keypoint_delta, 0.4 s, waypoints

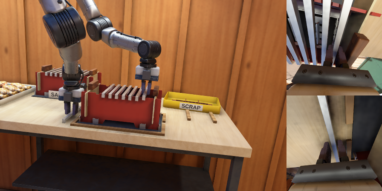R -290 353 1014, 0 100 0, 99 0 -11, 22. L 29 233 995, 0 100 0, 99 0 -12, 11. Base. Camera 1219, 2 25 97, 100 -7 0

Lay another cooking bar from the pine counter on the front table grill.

R499508499502500502502500502 L500506500495500501505500499 B501500500
